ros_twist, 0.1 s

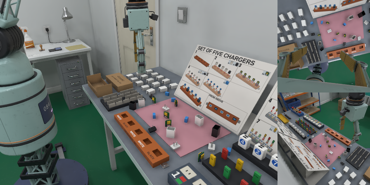R 614 -19 232, -1 -1 -100, 4 -100 1, 149. Base. Camera 573 -895 536, 3 89 -45, 100 -6 -5

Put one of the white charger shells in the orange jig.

twist: {linear: {x: -0.002, y: 0.094, z: -0.197}, angular: {x: -0.05, y: 0.02, z: 0.07}}
gripper: {position: 0.109}
cmd_vel: {linear: {x: 0.000, y: 0.000}, angular: {z: 0.00}}
